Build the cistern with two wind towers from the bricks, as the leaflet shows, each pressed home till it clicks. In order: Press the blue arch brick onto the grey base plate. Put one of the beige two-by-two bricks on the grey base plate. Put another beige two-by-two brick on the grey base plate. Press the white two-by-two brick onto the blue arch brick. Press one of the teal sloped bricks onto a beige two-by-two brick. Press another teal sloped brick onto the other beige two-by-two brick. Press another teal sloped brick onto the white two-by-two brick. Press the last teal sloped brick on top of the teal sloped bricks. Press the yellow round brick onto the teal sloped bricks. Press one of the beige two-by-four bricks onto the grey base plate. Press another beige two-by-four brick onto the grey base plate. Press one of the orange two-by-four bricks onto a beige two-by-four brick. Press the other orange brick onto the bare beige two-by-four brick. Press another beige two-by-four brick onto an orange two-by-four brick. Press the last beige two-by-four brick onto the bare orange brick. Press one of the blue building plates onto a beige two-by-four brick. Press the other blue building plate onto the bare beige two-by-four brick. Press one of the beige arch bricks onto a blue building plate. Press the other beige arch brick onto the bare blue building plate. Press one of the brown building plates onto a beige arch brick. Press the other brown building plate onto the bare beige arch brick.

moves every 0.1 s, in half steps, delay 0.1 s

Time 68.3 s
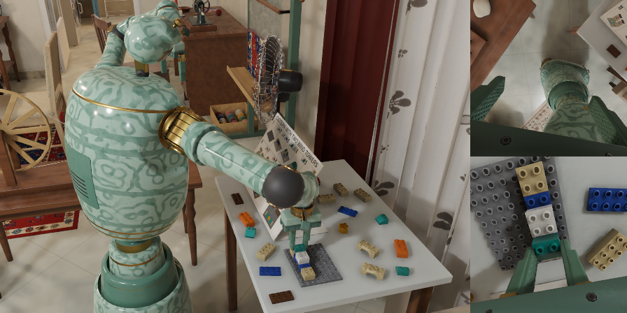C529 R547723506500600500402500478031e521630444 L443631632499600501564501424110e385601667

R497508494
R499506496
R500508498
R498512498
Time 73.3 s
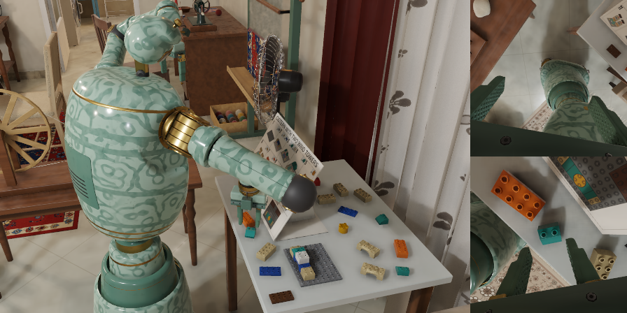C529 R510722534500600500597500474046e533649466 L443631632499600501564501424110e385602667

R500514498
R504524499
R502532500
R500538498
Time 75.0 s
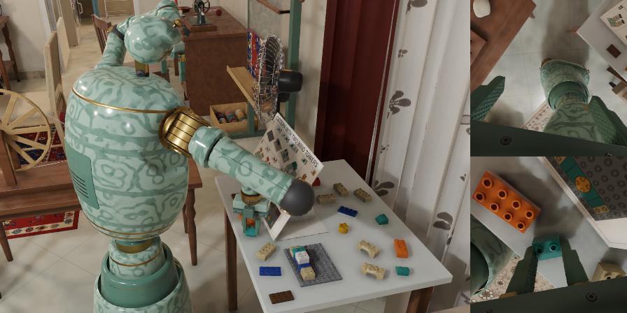C529 R512730534499600500596501474031e533652467 L443631632499600501564501424110e385602667

R558464445500484500500
R556470427500480500500
R552476419500478500500
R554480417500478500500
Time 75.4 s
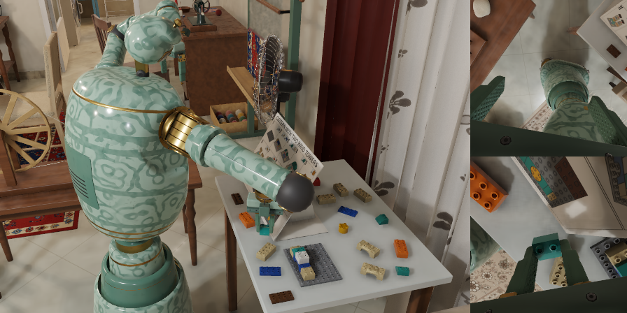C529 R524722524500600500599500486031e528640454 L443631632499600501564501424110e385602667

R552482419498478500500
R553480421498478500500
R553480423500478500500
R555482425500478498500
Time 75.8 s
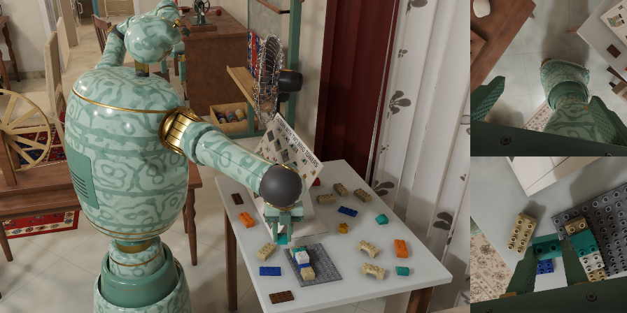C529 R536717507499600500600501503031e518627442 L443631632499600501564501424110e385602667

R552490429498480498500
R547502438498482500500
R535514452500484500500
R518526471
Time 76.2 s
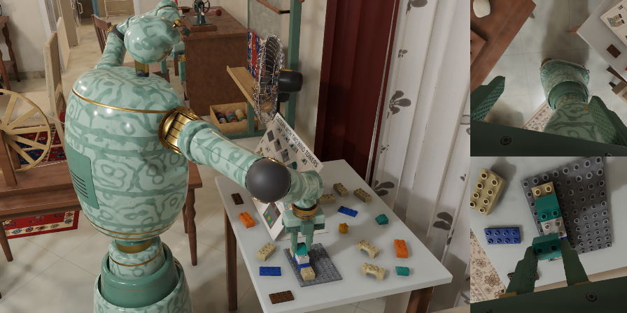C529 R548714492500600500598500517031e512621437 L443631632499600501564501424110e385602667

R506524487
R499512496500498498500
R498504498
hold
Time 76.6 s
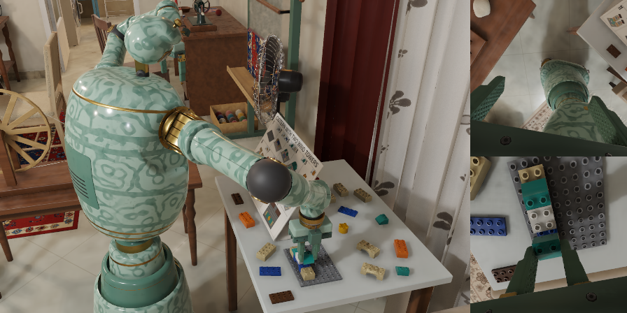C529 R550718489500600500598500522031e513622437 L443631632499600501564501424110e385602667

hold
R497502496
R497504494
R497514494
R497524496
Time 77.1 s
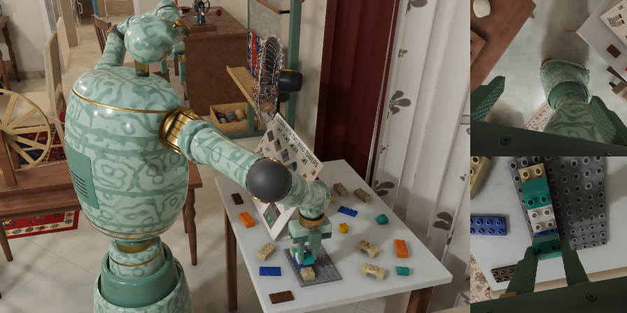C529 R550718488500600500598500522031e512622437 L443631632499600501564501424110e385602667

R498526500
R498522500500500500500
R496516501
R496510501
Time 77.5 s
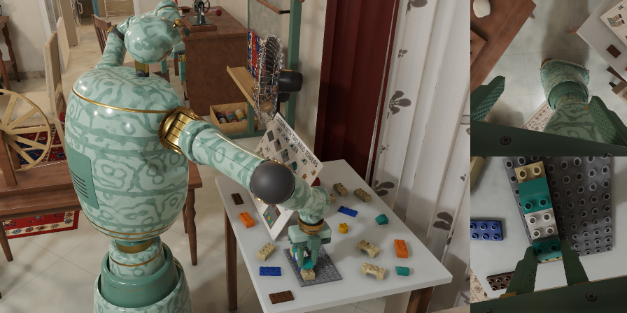C529 R550723489500600500598500522031e514624439 L443631632499600501564501424110e385602667

R498508498
R498508498
R498510498
R497514496
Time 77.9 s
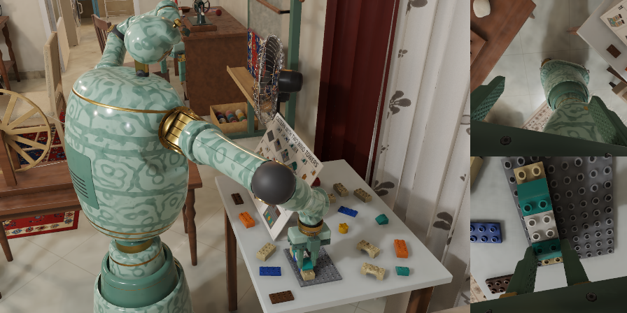C529 R550724489500600500598500521031e515624439 L443631632499600501564501424110e385602667

R497518496
R497520496
R497518496
hold
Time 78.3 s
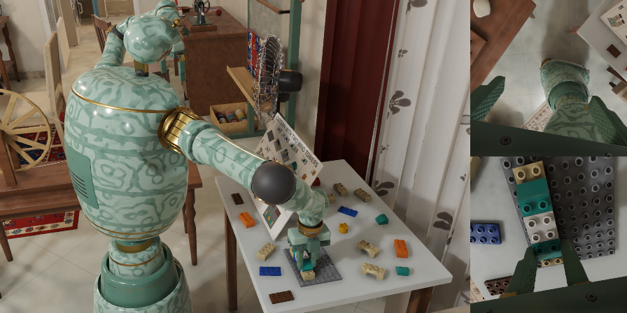C529 R550725489500600500598500521031e516625439 L443631632500600501564501424110e385602667

hold
R497510496
R497502496500500500512
hold
hold
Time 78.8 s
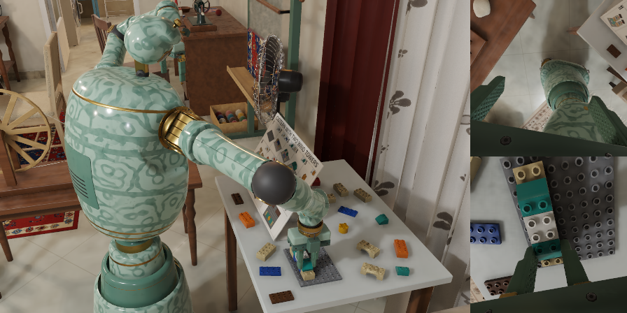C529 R550725489500600500598500521036e515625439 L443631632499600501564501424110e385602667

R498500498
R498498498
R500484500
R504466501500502500500
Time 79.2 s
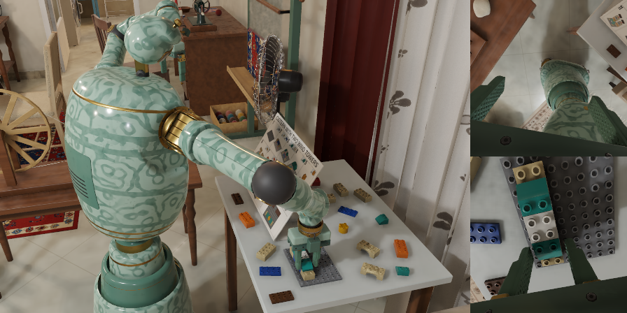C529 R550725489500600500598500521043e515625439 L443631632499600501564501424110e385602667

R522444509500506500500
R541430518500512500500
R564434523500522500500
R583448526500528500503
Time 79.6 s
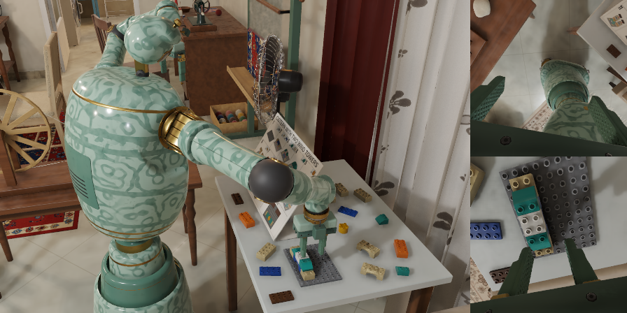C529 R555713492500600500599500517043e514622438 L443631632499600501564501424110e385602667

R590476535498522500500
R591502543498514500500e577560579
R587518553500504498500
R578526563499494496500
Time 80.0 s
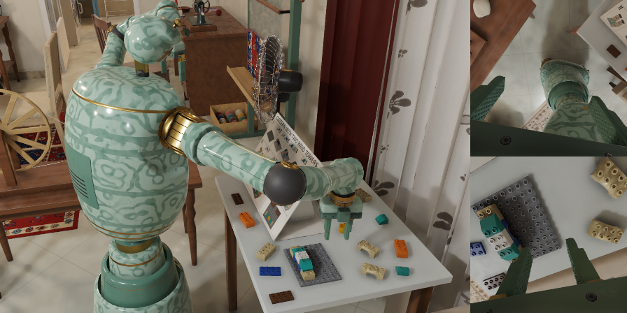C529 R574707499499600500600501501046e523630447 L443631632499600501564501424110e385602667

R548546563500482498500
R524560561500472498500
R507554545500472498500
R500538528500480498500
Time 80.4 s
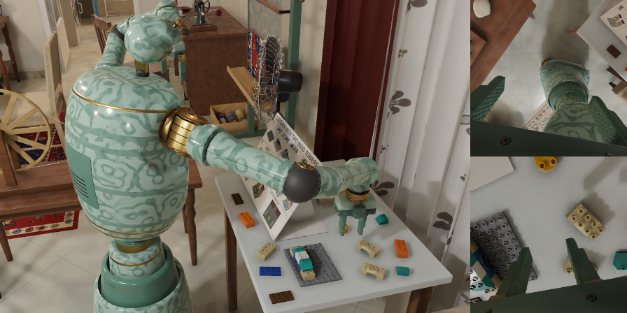C529 R587715513499600500599501512046e534638462 L443631632499600501564501424110e385602667

R498520512500490498500
R496508503500496498500
hold
hold
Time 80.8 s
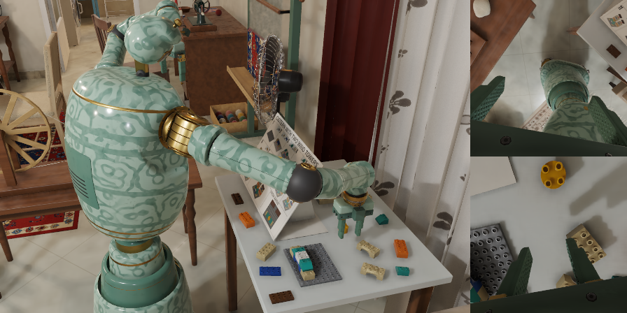C529 R587720517499600500598501522046e535641466 L443631632499600501564501424110e385602667

B501500500
B504498500
B507496500
B511495500
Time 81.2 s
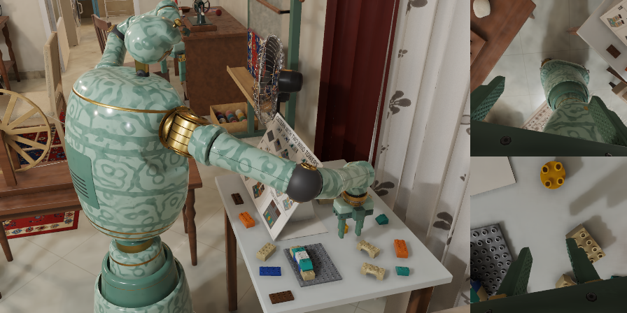C529 R588720517500600500598500522046e536641466 L443630632500600501564501424110e386602667

B514494500
B517492500
B520490500
B522490500
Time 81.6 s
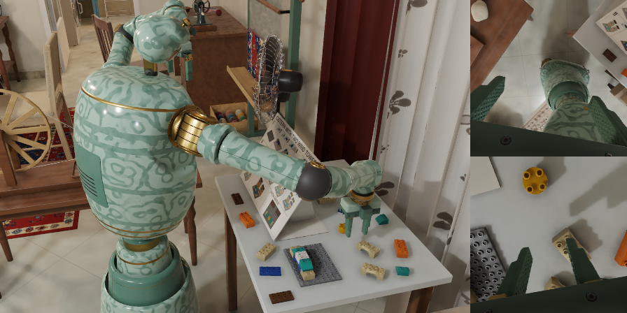C529 R594720519500600500598500522046e542641468 L450631634499600501564501424110e392602669

B523489499
B523489499
B522489500
B521490500
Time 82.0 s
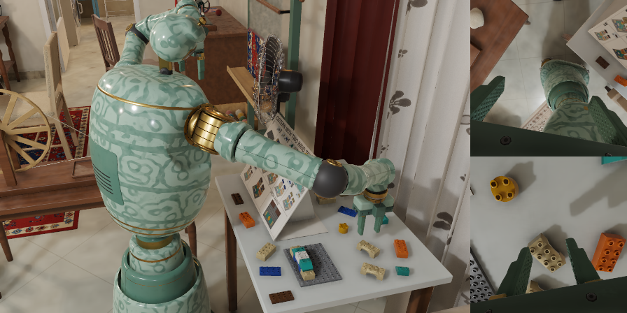C529 R605720522500600500598500521046e553641470 L461631636499600501564501423110e403602672

B520491500
B517492500
B514493500
B511494500
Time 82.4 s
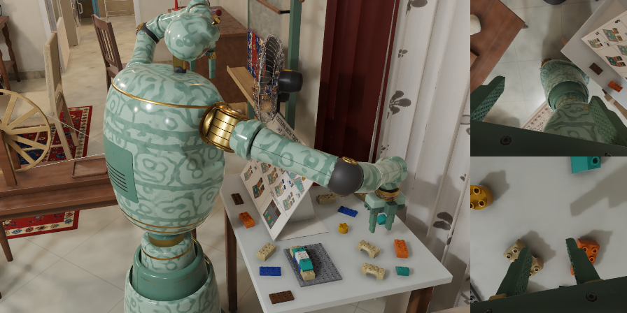C529 R614720524500600499598500521046e562641473 L470631639499600501564501423110e412602674

B507496500
hold
hold
hold
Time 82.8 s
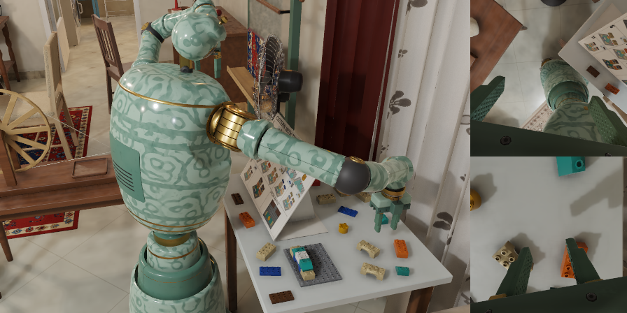C529 R618720525500600500598500521046e565641474 L474631640499600501564501423110e415602675

hold
hold
R497492505500510500500 L496504499
R498484512500524500500
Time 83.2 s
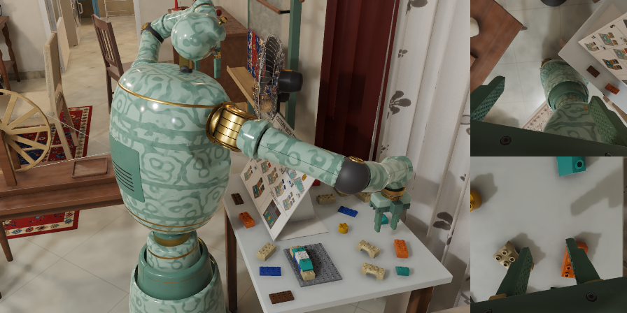C529 R617720525500600500598500521046e565641474 L473631640499600501564501423110e415602675

R502486528500546498500
R508494537500564498500 L499500496
R509500543500572498500 L499500496500500500500
R507502545500576498500
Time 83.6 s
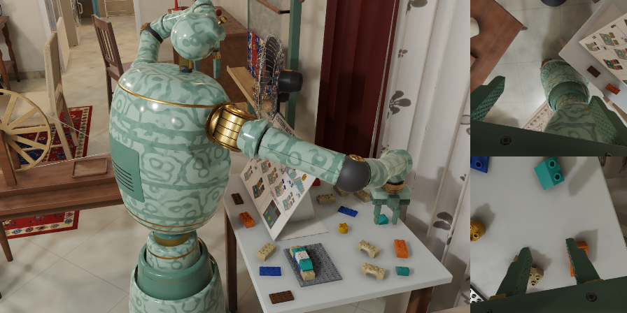C529 R619718530500600499599500489046e567642477 L473631640499600501564501423110e415602675

R505502546500576498500
R507504543500576498500
R507504543500576498500
R505504544499576496500
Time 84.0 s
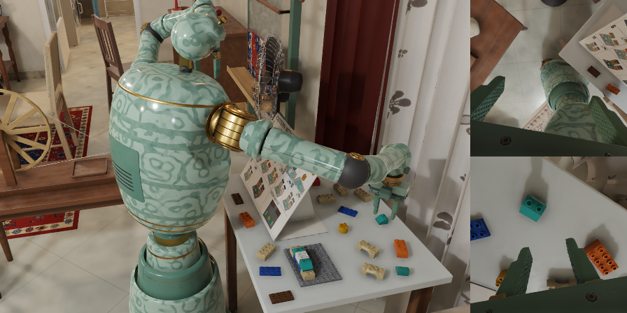C529 R621718541499600499577500437046e570645487 L473631640499600501564501423110e415602675

R505506544501574496500
R504510540502570498500
R502514528500552498500
R498516516500532498500
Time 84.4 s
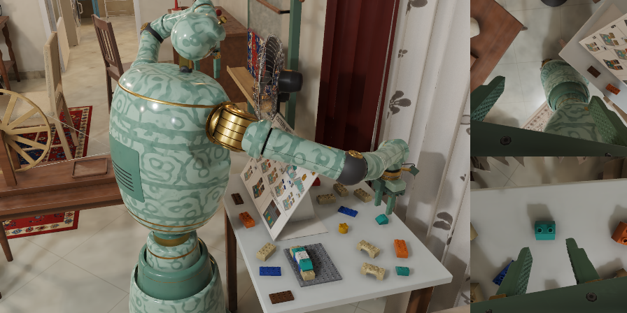C529 R623719550499600500532500405046e571649496 L473631640499600501564501423110e415602675

R495512507500516500500
hold
hold
hold
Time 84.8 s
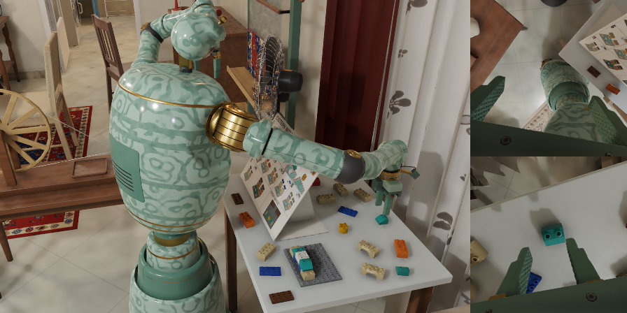C529 R624722553499600499517499401046e571650500 L473631640499600501564501423110e415602675

hold
hold
R496498499
hold
R496500499
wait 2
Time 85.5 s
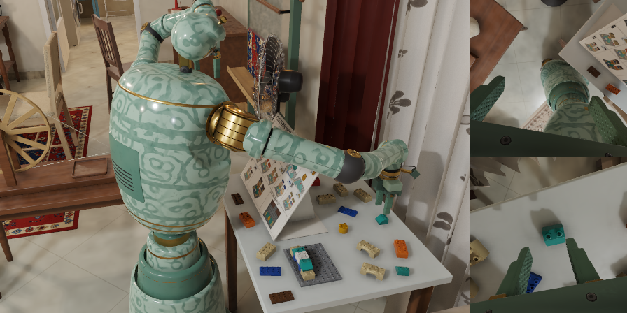C529 R624721553499600499517499401046e571650500 L473631640499600501564501423110e415602675

R494508489
R495518483
R496528484
R493536491
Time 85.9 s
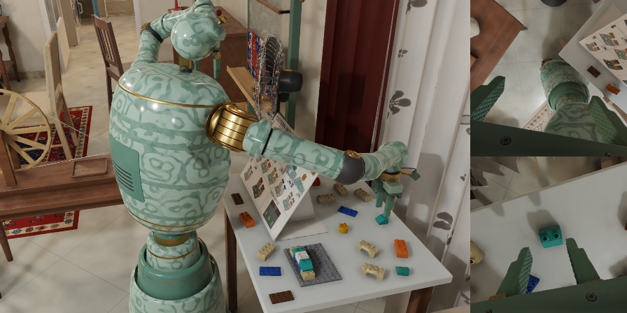C529 R624723552499600499517499401046e570651500 L473631640499600501564501423110e415602675

R491534495
R493526495
R493514497
hold
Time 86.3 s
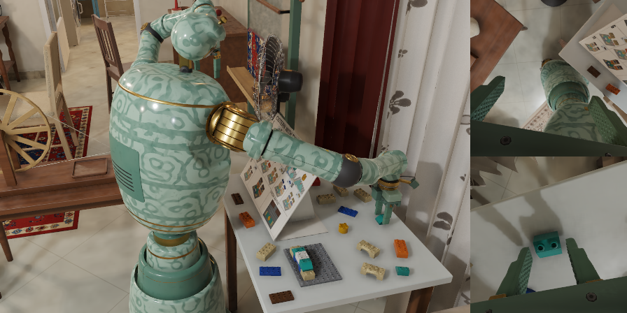C529 R624730551499600499517500401046e569654501 L473631640499600501564501423110e415602675

R493500497
R495500497500498498460
R495500497502500498460
R493498497502500500463
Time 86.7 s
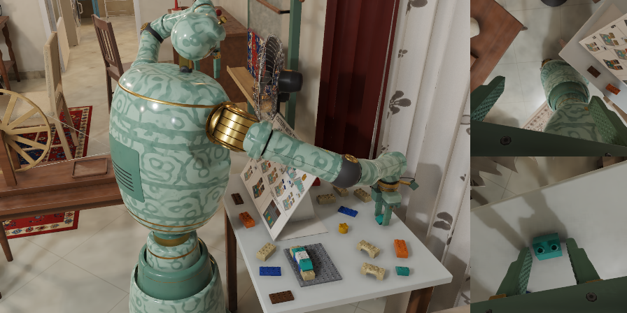C529 R624731551500600499517499402037e569655502 L473631640499600501564501423110e415602675

hold
hold
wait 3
R494494499 L497496494
R494478499e498482551 L495482495e503472493
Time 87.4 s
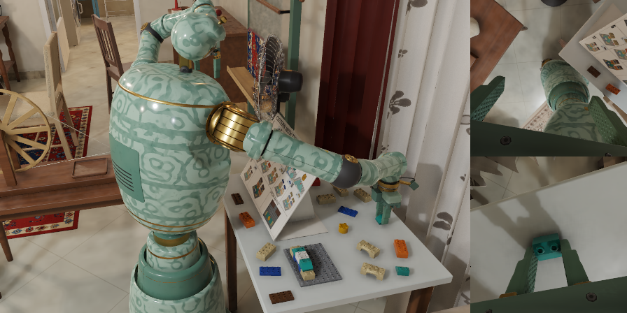C529 R624731551500600500517500402031e569655501 L473631640499600501564501423110e415602675

R495460497e494460556 L495464495e496448486
R493446495e494450556 L495452493502500498500e498442486
R489448496e494454554 L497450494e504446487
R492454499e491460558 L500458498e506452489
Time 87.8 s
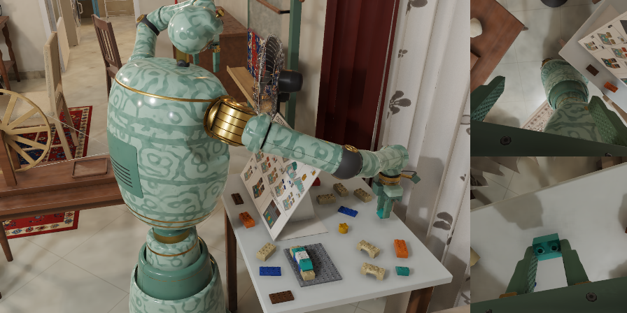C529 R624723551500600500518500402031e569646502 L473624639500600502564501423110e412592672

R490466502500498500500e488466567 L500468498e507458493
R488478500e485474575 L500480498498500500500e510466496
R490490498e489492571
Re493506560
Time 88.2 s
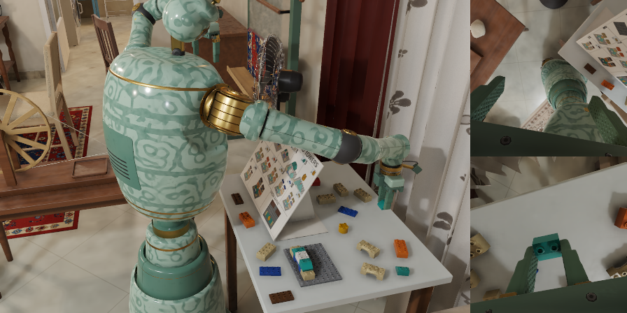C529 R624716551499600500518500402031e567636505 L473616640499600501564501423110e410582670

hold
hold
hold
R485482496
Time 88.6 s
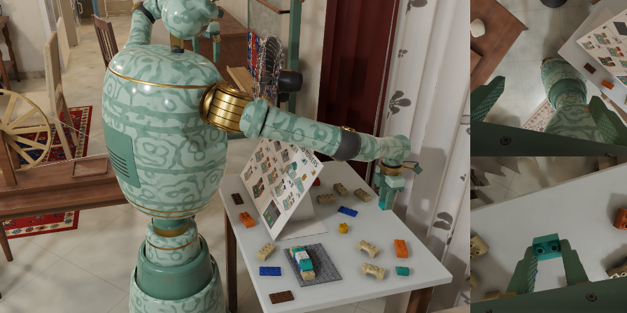C529 R624716551499600500517500402031e567636506 L473616640499600501564501423110e410582670

R484468490500496500500
R468462475500484500500
R445464456500470502500
R432474438502460502500
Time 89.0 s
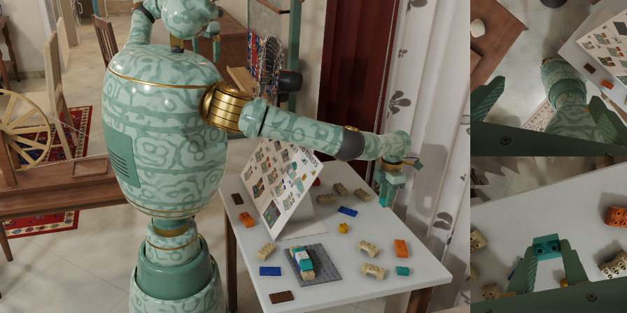C529 R622711548500600499522499402031e568632498 L473616640499600501564501423110e410582670

R426486428500456502500
R423494423500456502500
R423496423501456504500
R423498423501454504500
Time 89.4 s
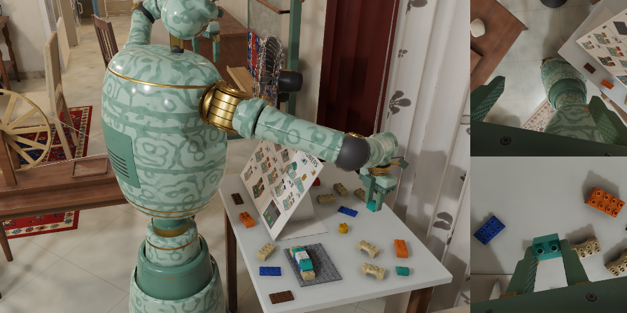C529 R607706534501600500551499414031e564626475 L473616640499600501564501423110e409582670

R421500421501454504500
R421498421500454502500
R421500421500452502500
R421502423500452502500
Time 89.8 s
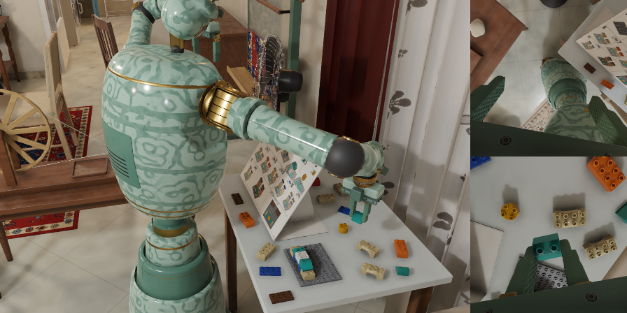C529 R591705517501600501577500436031e554619457 L473616640499600501564501423110e410582670

R422502425498452502500
R416504430500450502500
R412508439500446502500
R407512450500444502500
